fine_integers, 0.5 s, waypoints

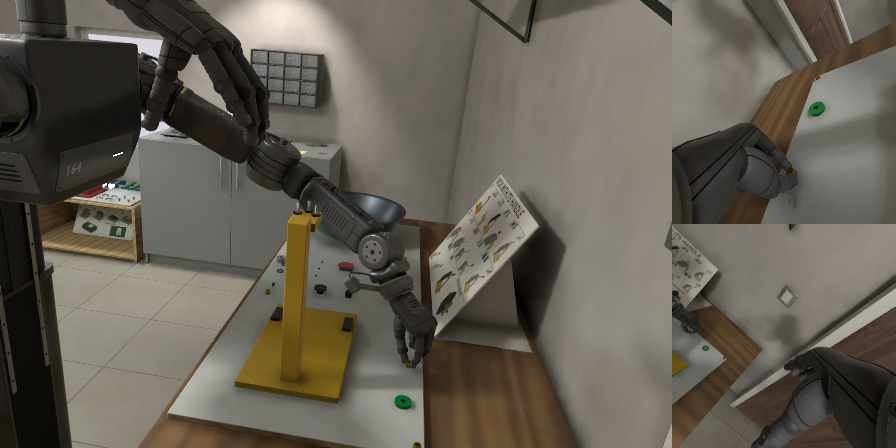R 432 -308 465, 0 0 -100, 100 0 0, 81, tips 13 -10 103, 18 89 104, 3 90 105, -11 90 102, -24 88 86. L 665 47 25, 4 -4 -100, -76 64 -6, 0, tips 12 -30 105, 13 -49 105, 6 -37 57, -8 -34 51, -17 -33 47. Base. Camera 609 -731 538, -12 94 -33, 99 15 8
43217,-30788,46452,-22199,-22195,8,8060,1255,-1036,10329,1774,8899,10427,331,8962,10528,-1054,8990,10218,-2367,8784,8576,66535,4673,2516,-13119,28286,-904,5,1250,-3038,10472,1329,-4901,10518,573,-3705,5702,-813,-3358,5130,-1726,-3260,4668,0,0,0

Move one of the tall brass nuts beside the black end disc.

43234,-30798,46442,-22206,-22203,30,8060,1252,-1034,10329,1776,8898,10428,330,8961,10529,-1056,8989,10218,-2368,8783,8577,65057,5907,5798,-12742,28447,-936,0,1340,-3692,10296,1404,-4395,10378,570,-3699,5639,-812,-3461,4982,-1778,-3407,4511,0,22,-2
